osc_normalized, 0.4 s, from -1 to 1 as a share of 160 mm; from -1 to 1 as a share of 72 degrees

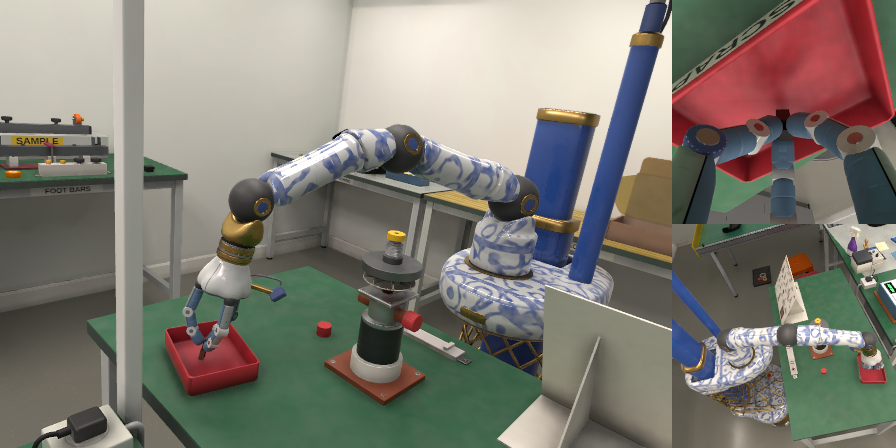R 727 -194 796, 24 -7 -97, 94 26 21, 7, tips 0 -10 145, 10 5 147, -11 5 147. Base. Camera 1114 425 1225, -71 -65 -27, -70 71 12

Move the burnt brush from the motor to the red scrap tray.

[0.001, 0.001, -0.029, 0.000, 0.000, 0.000, 1.00, 0.000, 0.000, 0.000, 0.000, 0.000, 0.000, 0.000, 0.000, 0.000, 0.000, 0.000, 0.000]
